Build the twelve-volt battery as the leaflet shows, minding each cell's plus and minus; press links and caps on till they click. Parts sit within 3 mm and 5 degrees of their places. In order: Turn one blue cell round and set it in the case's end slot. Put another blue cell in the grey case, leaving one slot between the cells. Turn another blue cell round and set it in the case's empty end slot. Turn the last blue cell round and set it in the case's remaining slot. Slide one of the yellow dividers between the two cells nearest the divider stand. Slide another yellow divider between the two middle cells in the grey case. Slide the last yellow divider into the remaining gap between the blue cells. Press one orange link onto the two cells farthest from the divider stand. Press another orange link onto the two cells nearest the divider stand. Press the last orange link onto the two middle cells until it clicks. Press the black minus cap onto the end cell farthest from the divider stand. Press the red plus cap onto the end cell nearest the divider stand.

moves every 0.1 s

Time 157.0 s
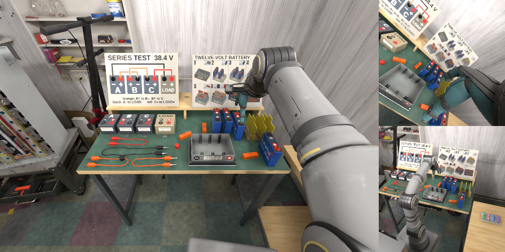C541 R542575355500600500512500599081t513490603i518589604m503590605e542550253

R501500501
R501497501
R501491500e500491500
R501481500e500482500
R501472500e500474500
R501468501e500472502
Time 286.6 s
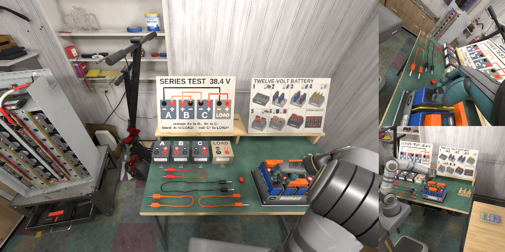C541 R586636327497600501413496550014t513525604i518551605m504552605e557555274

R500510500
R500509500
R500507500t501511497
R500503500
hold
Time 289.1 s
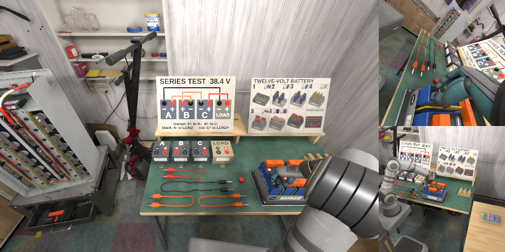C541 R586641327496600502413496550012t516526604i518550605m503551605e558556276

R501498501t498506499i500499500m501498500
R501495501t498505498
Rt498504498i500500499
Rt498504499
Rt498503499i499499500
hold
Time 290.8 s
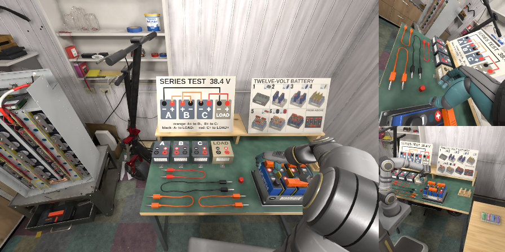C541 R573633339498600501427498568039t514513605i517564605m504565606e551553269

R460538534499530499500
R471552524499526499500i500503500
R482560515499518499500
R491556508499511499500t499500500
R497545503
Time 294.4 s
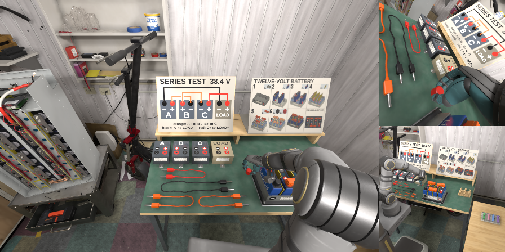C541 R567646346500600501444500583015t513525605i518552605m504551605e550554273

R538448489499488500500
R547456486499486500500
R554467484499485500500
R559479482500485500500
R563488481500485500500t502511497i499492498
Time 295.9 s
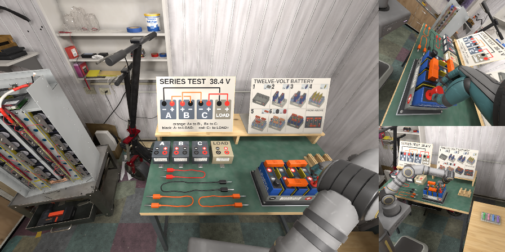C541 R624635328500600500414500550015t513525604i518552605m504551605e579572286

hold
hold
R500501500500500502500
R501502500500500504500
R501505500
R500508500500500503500
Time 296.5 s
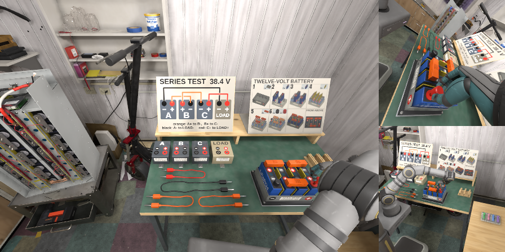C541 R624636328497600500414497550015t513525604i518552605m504551605e580574287

R500510500
R500510500
hold
hold
R500501500
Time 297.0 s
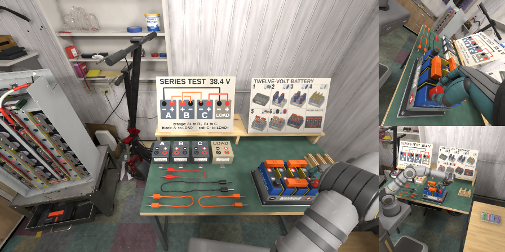C541 R624639328495600500414496550015t513525604i518553606m504551605e581575287

hold
hold
R500502500t504520493i499485494m500495498
R500504500t505532485i499477489m500490496
R500508500t506537480i499473486m500488495
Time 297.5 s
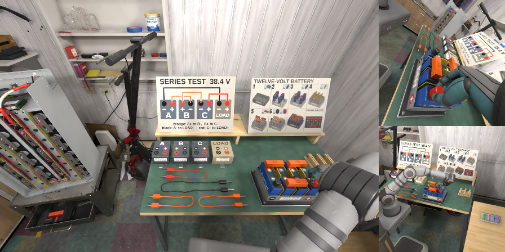C541 R624640328495600500414496550013t514526604i517553605m503551605e581575287

R500511500
R500513500
R500516500
R501515500t504536480i499474487m501489494
hold
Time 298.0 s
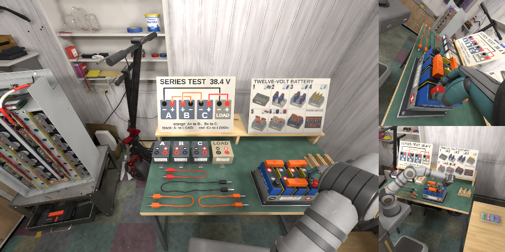C540 R625641328496600501414496550012t514527604i517552605m502550604e582575288

hold
hold
hold
hold
R500508502t504529486i497479491m503490497
R500505502t503522491i498484494m503492498
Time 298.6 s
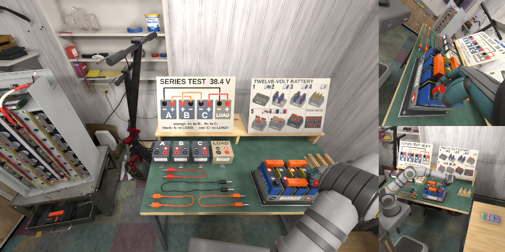C540 R625642328496600501414496550010t512528603i521551605m502551604e582576288

R500502502t502514495i497489496m502495499
R500500501t501511497i496492497m501496499
R500500501t501508498i497493498m501497499
Rt501507499i498494499m501497500
R501497501t501506499i498495499m501498500
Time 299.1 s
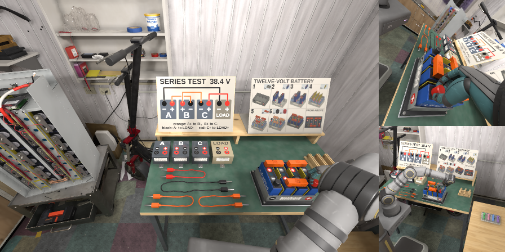C541 R624641328495600500414496550014t512526604i519553606m503552605e582575287

R500494501t501505499i498495499
Rt500504499i499496499m500498500
hold
Rt500503499m500499499
Rm500499499
hold
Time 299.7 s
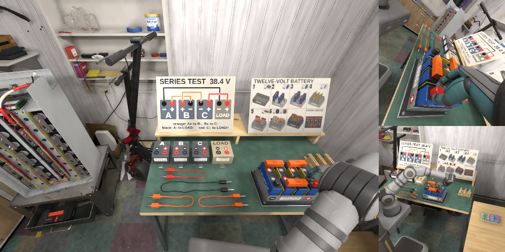C541 R624640328495600500414496550016t513525605i519554606m503553605e581575287

Rt499503499
R501496500t500502500i500498499m500499500
R501493500t500501500i500501500m501500500
R501486500t500499500m500501500
R500478500t500498500i500501500m500502500
R497467500t500497500i500502500
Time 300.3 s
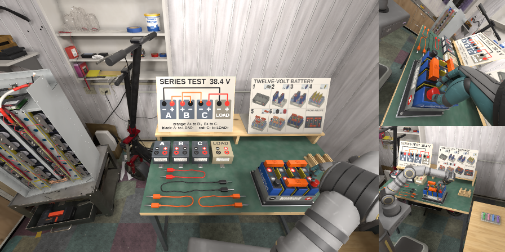C541 R624635328496600500414496550019t512523605i519555606m503554606e581574286

R493457502500500499500t500495500i500506500m500505500
R482453505t500490500i499510499m500510500
R468456510t500487500i499512499m500513500
R455466513500500499500t500490500e464472492
R445477516
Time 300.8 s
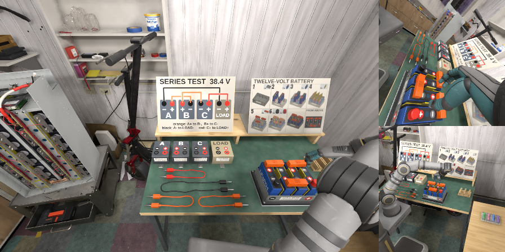C541 R614618331497600500414497550045t512511605i518568606m503567606e573566283

R441485518500500499500
R439491518500500499500
R439493518
R439494518500500499500
R440494518
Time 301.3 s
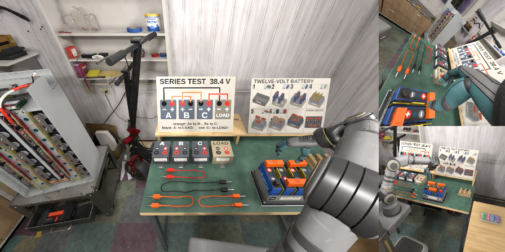C541 R588614338499600500414499551047t512510605i518569605m503568606e558556276

R443494517500500499500
R451495515
R463496512
R477498508
R489499504
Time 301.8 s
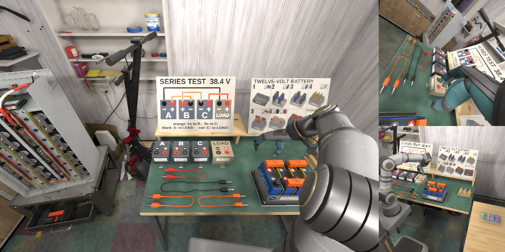C541 R571613344500600500414500551047t512510605i518569605m503568606e551553270

hold
hold
hold
hold
R500500500
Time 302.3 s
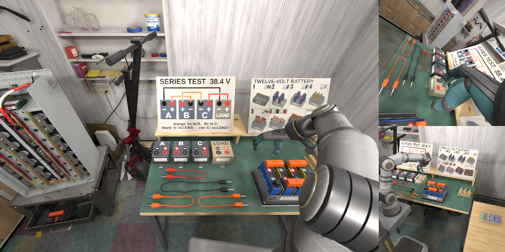C541 R571612344500600500414500551047t512510605i518569605m503568606e551553270

hold
hold
hold
hold
hold
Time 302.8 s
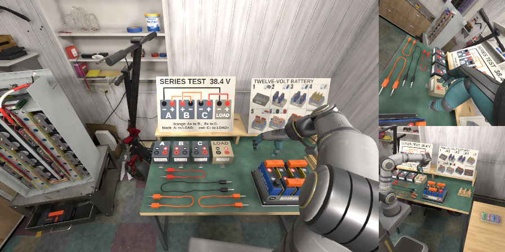C541 R571612344500600500414500551047t512510605i518569605m503568606e551553270

done
